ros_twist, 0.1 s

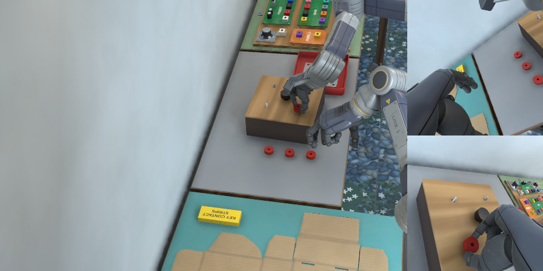R 504 -61 99, 0 0 -100, 59 -81 0, 12, tips 14 29 124, 15 66 125, 7 45 63, -10 42 56, -22 42 51. L 401 184 191, 0 0 -100, -100 0 0, 84, tips 15 3 125, 24 -96 125, 7 -96 125, -10 -40 66, -21 -39 59. Base. Camera 424 1342 1288, 19 -71 -67, -98 -17 -10

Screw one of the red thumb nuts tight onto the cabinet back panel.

right_twist: {linear: {x: 0.000, y: 0.000, z: 0.000}, angular: {x: 0.00, y: 0.00, z: 0.00}}
right_gripper: {position: 0.000}
right_thumb: {thumb_x: 0.000, thumb_y: 0.000, thumb_z: 0.000}
right_index: {index_x: 0.000, index_y: 0.000, index_z: 0.000}
right_middle: {middle_x: 0.000, middle_y: 0.000, middle_z: 0.000}
right_ring: {ring_x: 0.000, ring_y: 0.000, ring_z: 0.000}
right_little: {little_x: 0.000, little_y: 0.000, little_z: 0.000}
left_twist: {linear: {x: 0.000, y: 0.000, z: 0.000}, angular: {x: 0.00, y: 0.00, z: 0.00}}
left_gripper: {position: 0.084}
left_thumb: {thumb_x: 0.000, thumb_y: 0.000, thumb_z: 0.000}
left_index: {index_x: 0.000, index_y: 0.000, index_z: 0.000}
left_middle: {middle_x: 0.000, middle_y: 0.000, middle_z: 0.000}
left_ring: {ring_x: 0.000, ring_y: 0.000, ring_z: 0.000}
left_little: {little_x: 0.000, little_y: 0.000, little_z: 0.000}
cmd_vel: {linear: {x: 0.000, y: 0.000}, angular: {z: 0.00}}
